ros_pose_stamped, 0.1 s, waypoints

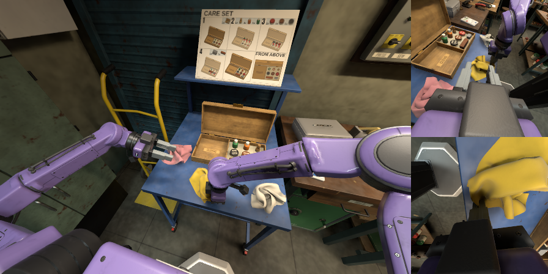R 365 41 834, 0 0 -100, 98 20 0, 3. L 419 242 1003, 18 -91 -38, -98 -19 0, 37. Base. Camera 129 22 1412, 70 20 -69, 27 -96 0
right_pose: {position: {x: 0.3653, y: 0.0407, z: 0.8336}, orientation: {x: 0.631, y: 0.776, z: 0.000, w: 0.002}}
right_gripper: {position: 0.0034}
left_pose: {position: {x: 0.4189, y: 0.2423, z: 1.0030}, orientation: {x: 0.640, y: -0.527, z: 0.431, w: 0.356}}
left_gripper: {position: 0.0370}
base: {forward: 0.0000, left: 0.0000, turn_left: 0.000}

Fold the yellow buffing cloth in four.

right_pose: {position: {x: 0.3664, y: 0.0411, z: 0.8404}, orientation: {x: 0.631, y: 0.776, z: 0.000, w: 0.001}}
right_gripper: {position: 0.0061}
left_pose: {position: {x: 0.4197, y: 0.2423, z: 1.0037}, orientation: {x: 0.641, y: -0.526, z: 0.432, w: 0.355}}
